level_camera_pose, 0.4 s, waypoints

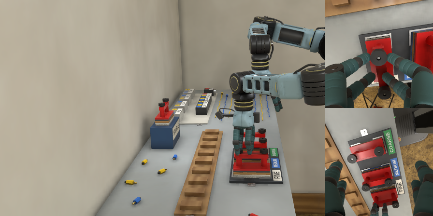R 326 404 1589, 0 100 0, 89 0 -45, 112, tips 18 -66 131, 19 66 131, -19 66 131, -19 -66 131. L 234 496 1397, 0 100 0, 34 0 94, 24, tips 19 20 131, 19 -21 131, -19 -13 130, -19 14 130. Base. Camera 596, -2 24 97, 100 6 0
R582601647500600500589500455112t500500500i500500500m500500500r500500500 L559624599500600500534500594024t500500500i500500500m500500500r500500500 B500500500

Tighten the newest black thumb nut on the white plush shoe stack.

Rt500501500 L559624599500600500534500594005t500472485i500541474m500536475r500464475
